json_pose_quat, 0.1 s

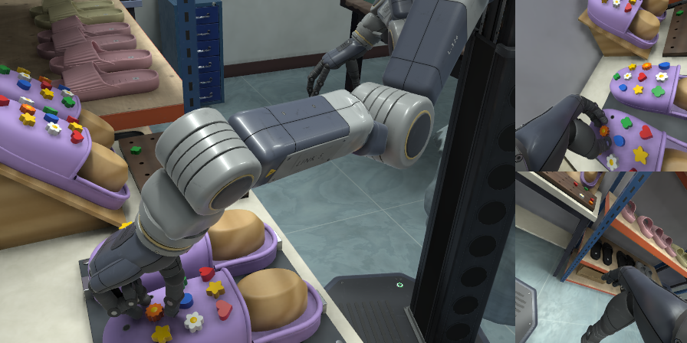R 139 -287 12, 0 0 -100, 100 0 0, 96, tips 15 -12 123, 21 106 124, 4 106 125, -13 107 122, -28 104 102. L 527 490 91, -15 -5 -99, -93 35 13, 23, tips 14 -27 125, 24 -64 125, 6 -66 126, -10 -42 58, -22 -41 53. Base. Camera 456 934 523, -8 -86 -51, -100 9 1
{"right": {"position": [0.139, -0.287, 0.012], "rotation": [0.001, 0.708, 0.707, 0.001], "gripper": 0.096, "thumb": [0.015, -0.012, 0.123], "index": [0.021, 0.106, 0.124], "middle": [0.004, 0.106, 0.125], "ring": [-0.013, 0.107, 0.122], "little": [-0.028, 0.104, 0.102]}, "left": {"position": [0.527, 0.490, 0.091], "rotation": [0.076, 0.569, -0.818, -0.024], "gripper": 0.023, "thumb": [0.014, -0.027, 0.125], "index": [0.024, -0.064, 0.125], "middle": [0.006, -0.066, 0.126], "ring": [-0.010, -0.042, 0.058], "little": [-0.022, -0.041, 0.053]}, "base": [0.000, 0.000, 0.000]}

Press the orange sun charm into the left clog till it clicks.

{"left": {"gripper": 0.026, "thumb": [0.015, -0.026, 0.125], "index": [0.024, -0.066, 0.125], "middle": [0.006, -0.067, 0.126], "ring": [-0.010, -0.042, 0.060], "little": [-0.022, -0.040, 0.055]}}
